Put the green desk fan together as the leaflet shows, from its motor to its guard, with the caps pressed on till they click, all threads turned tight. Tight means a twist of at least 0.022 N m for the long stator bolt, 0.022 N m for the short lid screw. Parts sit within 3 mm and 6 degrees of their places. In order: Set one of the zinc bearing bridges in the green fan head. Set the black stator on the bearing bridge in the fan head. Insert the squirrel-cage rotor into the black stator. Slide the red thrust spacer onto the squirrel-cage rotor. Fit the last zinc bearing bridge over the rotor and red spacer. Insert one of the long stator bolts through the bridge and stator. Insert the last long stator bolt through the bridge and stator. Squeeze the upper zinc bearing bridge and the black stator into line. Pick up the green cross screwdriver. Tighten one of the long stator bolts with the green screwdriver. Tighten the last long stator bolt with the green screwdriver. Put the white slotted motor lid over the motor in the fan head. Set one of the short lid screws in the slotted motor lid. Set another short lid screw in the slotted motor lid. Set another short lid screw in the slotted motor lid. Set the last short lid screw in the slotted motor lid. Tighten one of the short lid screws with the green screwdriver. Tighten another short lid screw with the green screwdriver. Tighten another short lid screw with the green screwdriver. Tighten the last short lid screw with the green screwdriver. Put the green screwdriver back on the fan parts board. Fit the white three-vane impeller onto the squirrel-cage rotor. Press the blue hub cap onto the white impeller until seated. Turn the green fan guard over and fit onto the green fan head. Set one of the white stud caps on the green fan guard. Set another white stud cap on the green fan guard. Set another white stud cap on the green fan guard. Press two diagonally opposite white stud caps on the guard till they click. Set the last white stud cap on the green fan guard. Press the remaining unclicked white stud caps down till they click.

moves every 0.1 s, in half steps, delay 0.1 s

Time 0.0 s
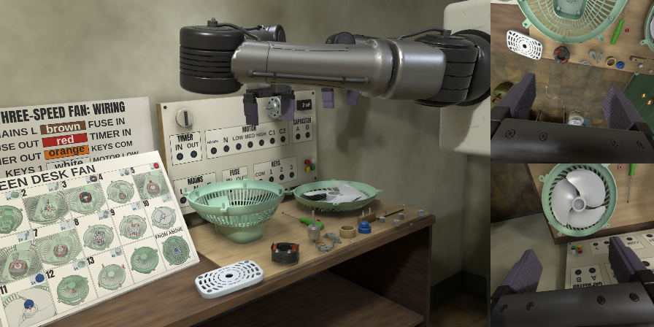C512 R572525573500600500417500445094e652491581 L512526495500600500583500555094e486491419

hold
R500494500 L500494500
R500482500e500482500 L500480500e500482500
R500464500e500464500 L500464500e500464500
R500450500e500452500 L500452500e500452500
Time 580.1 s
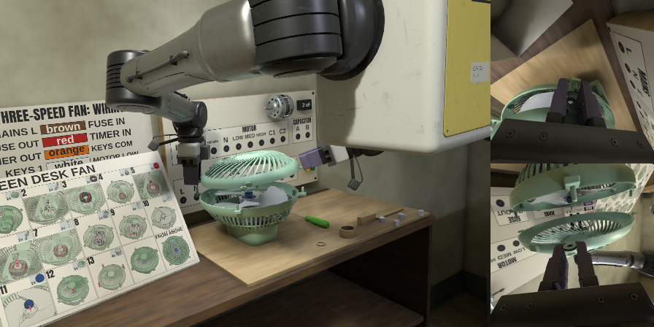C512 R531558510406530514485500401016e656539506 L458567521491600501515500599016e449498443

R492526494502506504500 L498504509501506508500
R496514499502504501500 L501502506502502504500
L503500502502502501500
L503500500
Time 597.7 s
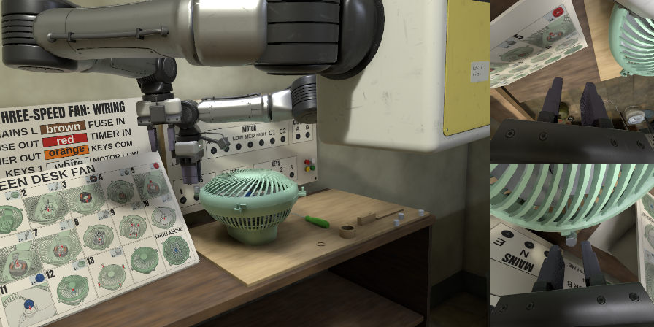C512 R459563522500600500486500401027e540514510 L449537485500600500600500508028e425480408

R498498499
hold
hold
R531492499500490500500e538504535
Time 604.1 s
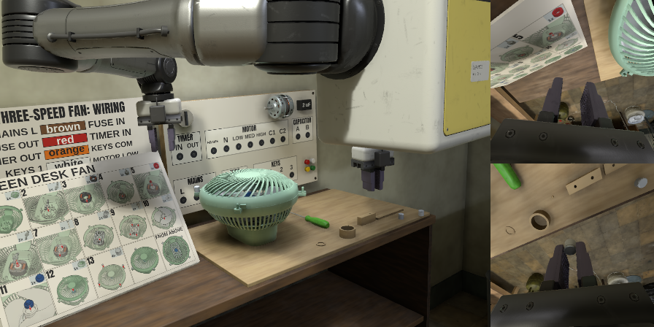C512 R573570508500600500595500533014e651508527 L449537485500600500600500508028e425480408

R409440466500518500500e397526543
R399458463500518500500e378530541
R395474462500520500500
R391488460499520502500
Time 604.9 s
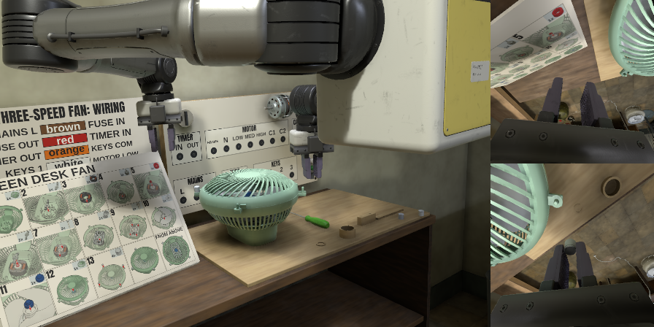C512 R530560492500600500600500506014e599522535 L449537485500600500600500508028e425480408

R391500460500520500500
R391500460502520501500
R391500460500518503500
R391500460500518503500
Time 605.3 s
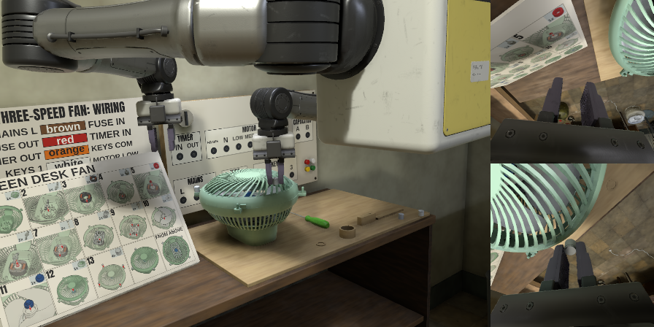C512 R507560483500600500600500492014e575525528 L449537485500600500600500508028e425480408

R397500462500518500500
R421510471500514500500
R451520482499508502500
R479522494
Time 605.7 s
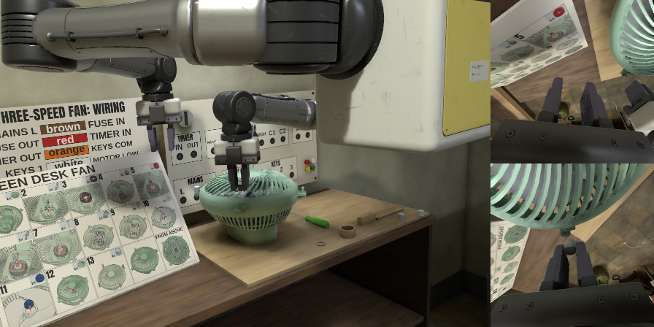C512 R490562477500600500598500482014e559526519 L449537485500600500600500508028e425480408

R496514499
hold
R502502501
hold
hold
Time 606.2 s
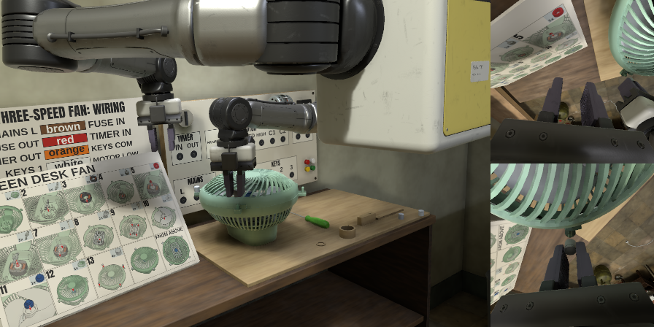C512 R489564477500600500598500482014e559527519 L449537485500600500600500508028e425480408

hold
R500512500
R498522499
R498520499
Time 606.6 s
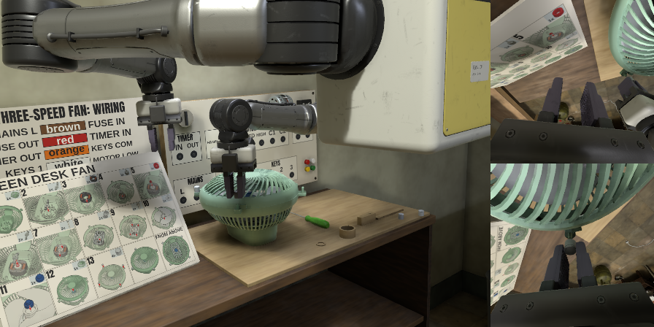C512 R489566477500600500598500482014e559528518 L449537485500600500600500508028e425480408

hold
R500502500
hold
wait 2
R500502500500504500500
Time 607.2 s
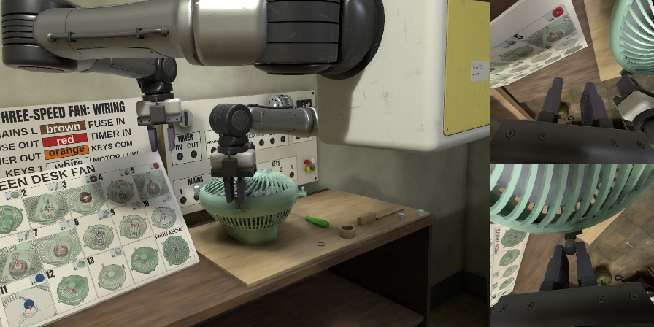C512 R489567476500600500598500482014e559528518 L449537485500600500600500508028e425480408

R500502500500508500500
hold
hold
R500506500
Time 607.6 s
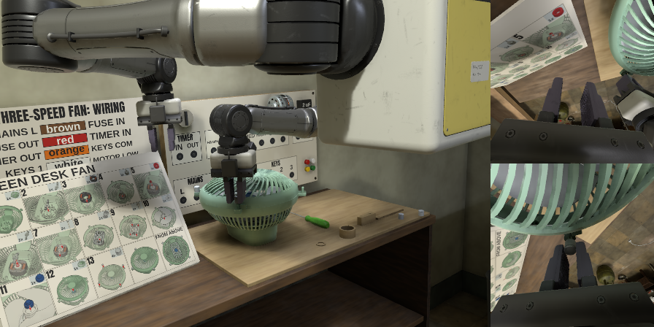C512 R489567477500600500598500478014e560529518 L449537485500600500600500508028e425480408

R500512500
R500512500
hold
hold
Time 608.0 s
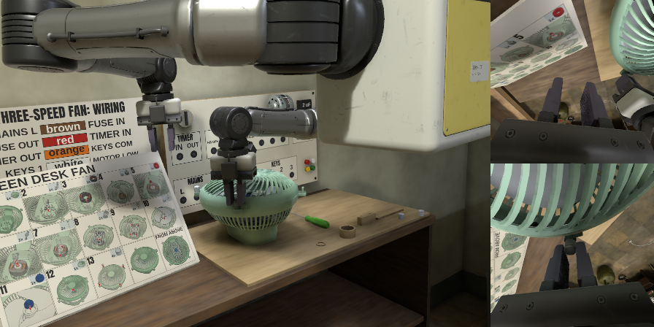C512 R489569476500600500598500478014e560530518 L449537485500600500600500508028e425480408

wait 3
R502500501
hold
hold
R502506501
R502510501
hold
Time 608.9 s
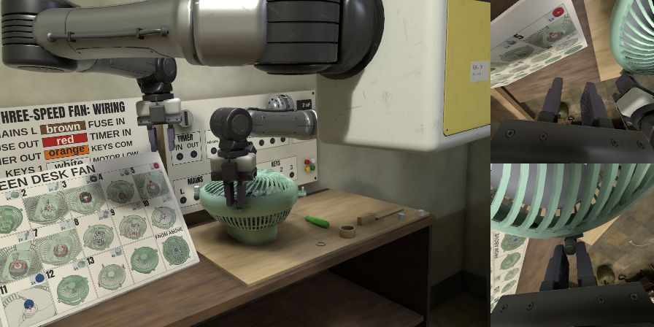C512 R489570477500600499598500478014e560530518 L449537485500600500600500508028e425480408

R503504500501502498510
R502502501501500498507
R502502501500500500500
hold
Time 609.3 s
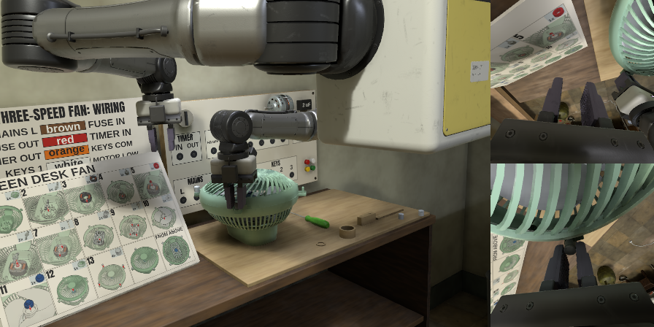C512 R489571477500600500598500478014e560530517 L449537485500600500600500508028e425480408

hold
hold
hold
hold
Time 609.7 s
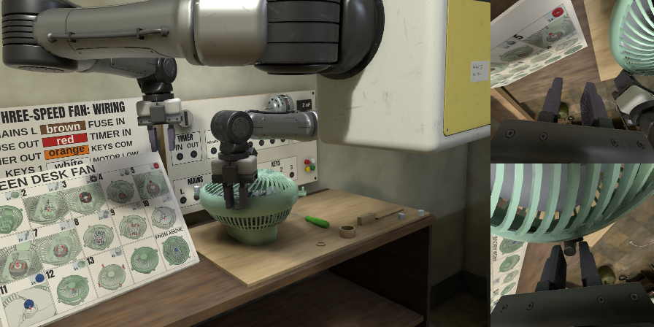C512 R490571477500600500598500478021e560530518 L449537485500600500600500508028e425480408

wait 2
R500498500
R500488500
R500476500500500500505
R500466500
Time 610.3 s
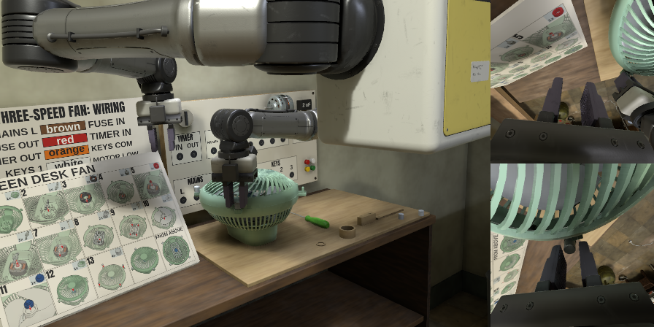C512 R490568477500600500598500478021e560529518 L449537485500600500600500508028e425480408

R500464500500500500506
R500474500
R500488500
hold
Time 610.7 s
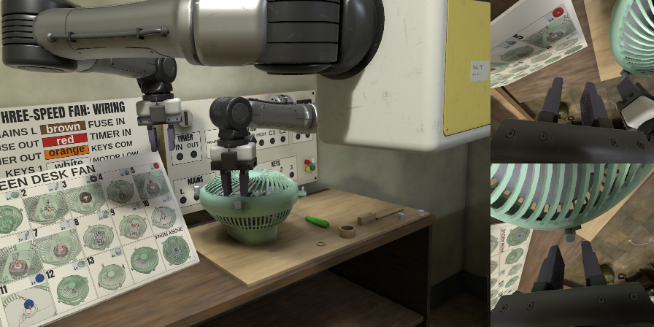C512 R490563477500600500598500478027e559527519 L449537485500600500600500508028e425480408

hold
hold
R528496512500498500500 L508500532500484500481
R561494526500494500500 L516500561498464499472
R590492541500490500500 L523500574500448500500
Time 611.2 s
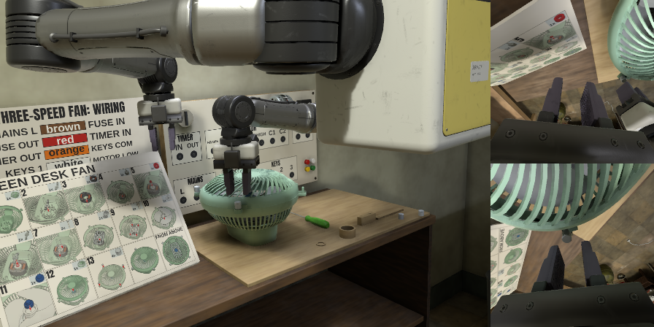C512 R495562479500600500598500480027e564527522 L450537491500600500598500520028e427480414

R601492544500490500500 L519500566500436500500
R602492542500490500500 L515500555500422500500e529500554
R602492542501490498500 L513502551500414500500e528496545
R603492543501490498500 L512506550502410501500e528498542
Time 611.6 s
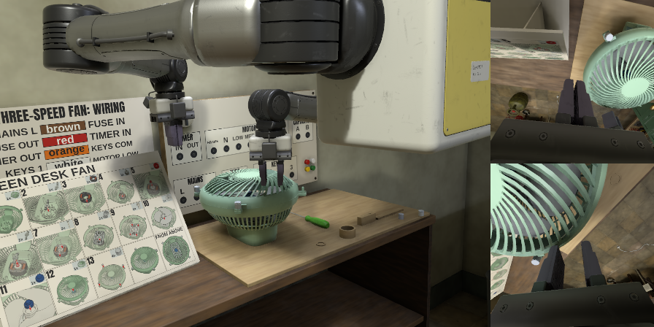C512 R516560488499600500599501487027e585525531 L454537504500600500574500567000e433480425

R603494543498488499500 L511516547500412500500e527508540
R603496543498484499500 L513542548500432500500e532524546
R605498545500480500500 L515572552500456500500
R605498545501478498500 L516594551500470500500
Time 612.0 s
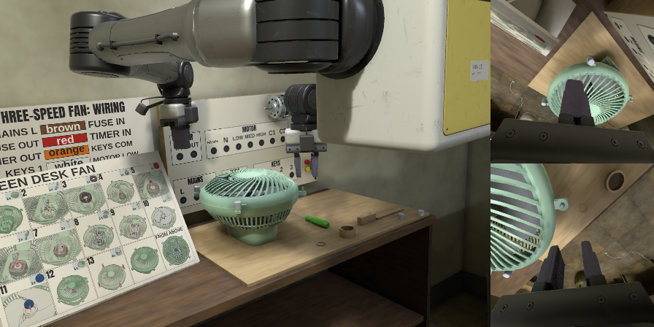C512 R538559498499600500600501498027e610520535 L456545514500600500533500594000e441485435

R603498543501476498500 L514598544502476501500
R602500542498476499500 L508580532502482501500
R603502543498478499500 L504554521502488501500
R603502543500478500500 L501526511
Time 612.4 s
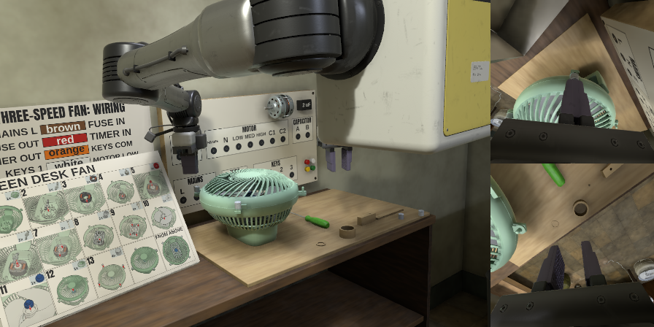C512 R560559507500600500599500515027e637511533 L458561521500600500519500598000e448496443

R601504544500476500500 L501512506
R601514544500478500500 L499502502500500500500
R599524543500480500500
R597536541501484498500
